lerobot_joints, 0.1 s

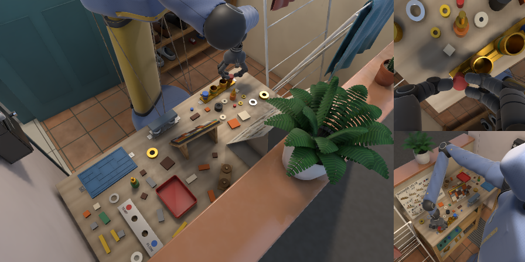R joints 88 31 -120 121 -65 -17 -25, 545 -120 53, 0 -1 -100, -93 -37 1, 22, tips 0 -24 158, 15 20 160, -15 22 161. Torso joints 811. Base. Camera 722 -1112 1009, -19 51 -84, 93 36 1
{"j1.pos": 87.8, "j2.pos": 31.2, "j3.pos": -119.6, "j4.pos": 121.5, "j5.pos": -64.7, "j6.pos": -17.1, "j7.pos": -25.0, "grip.pos": 14, "thumb_x.pos": 0.0, "thumb_y.pos": -23.6, "thumb_z.pos": 158.1, "index_x.pos": 15.2, "index_y.pos": 19.6, "index_z.pos": 159.9, "middle_x.pos": -15.2, "middle_y.pos": 22.3, "middle_z.pos": 160.6, "t1.pos": 810.8, "forward.pos": 0.0, "left.pos": 0.0, "turn_left.pos": 0.0}

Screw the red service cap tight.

{"j1.pos": 86.7, "j2.pos": 31.7, "j3.pos": -118.1, "j4.pos": 121.4, "j5.pos": -65.6, "j6.pos": -17.4, "j7.pos": -0.4, "grip.pos": 5, "thumb_x.pos": 0.0, "thumb_y.pos": -16.5, "thumb_z.pos": 154.4, "index_x.pos": 15.2, "index_y.pos": 14.4, "index_z.pos": 157.6, "middle_x.pos": -15.2, "middle_y.pos": 12.8, "middle_z.pos": 156.4, "t1.pos": 810.2, "forward.pos": 0.1, "left.pos": 0.1, "turn_left.pos": 0.0}
